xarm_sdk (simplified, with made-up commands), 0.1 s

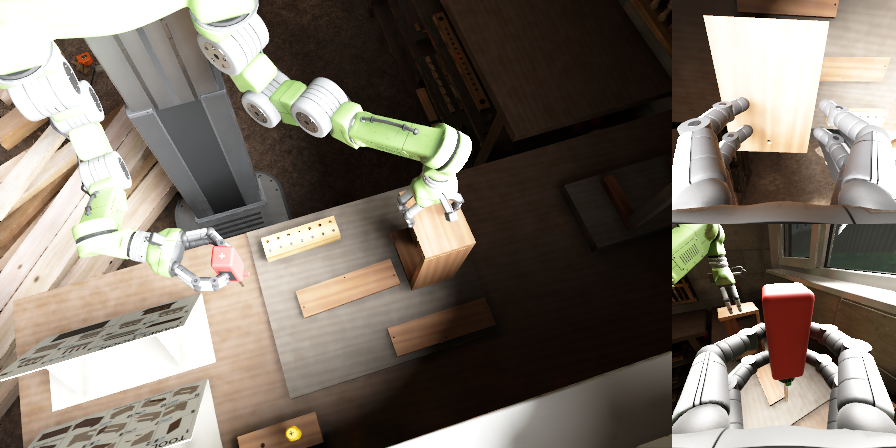R 524 58 1229, 45 88 -17, 89 -46 0, 35, tips 18 -23 145, 18 28 146, -18 28 146, -18 -23 144. L 499 506 1129, 3 0 -100, 2 -100 0, 77, tips 19 46 147, 18 -47 146, -18 -47 147, -18 46 146. Base. Camera 901 188 2208, -37 10 -92, 30 95 -2
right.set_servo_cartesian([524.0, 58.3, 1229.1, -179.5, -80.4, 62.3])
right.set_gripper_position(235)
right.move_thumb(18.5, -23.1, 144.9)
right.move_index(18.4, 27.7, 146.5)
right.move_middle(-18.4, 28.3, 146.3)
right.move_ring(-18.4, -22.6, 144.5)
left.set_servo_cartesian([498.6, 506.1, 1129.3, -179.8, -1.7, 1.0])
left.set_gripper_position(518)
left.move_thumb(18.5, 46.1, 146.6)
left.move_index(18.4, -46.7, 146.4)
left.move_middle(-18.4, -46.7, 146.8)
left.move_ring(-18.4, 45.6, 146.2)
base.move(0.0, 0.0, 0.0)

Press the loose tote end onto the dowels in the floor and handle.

right.set_servo_cartesian([523.8, 58.3, 1229.6, -179.4, -80.5, 62.2])
right.set_gripper_position(137)
right.move_thumb(18.5, 14.6, 123.6)
right.move_index(16.4, -26.3, 113.5)
right.move_middle(-20.4, -25.8, 114.3)
right.move_ring(-20.4, 26.4, 109.5)
left.set_servo_cartesian([514.4, 508.4, 1129.1, -179.7, -1.2, 1.0])
left.set_gripper_position(459)
left.move_thumb(18.5, 42.1, 146.5)
left.move_index(18.4, -41.6, 146.4)
left.move_middle(-18.4, -42.3, 146.8)
left.move_ring(-18.4, 41.0, 146.2)
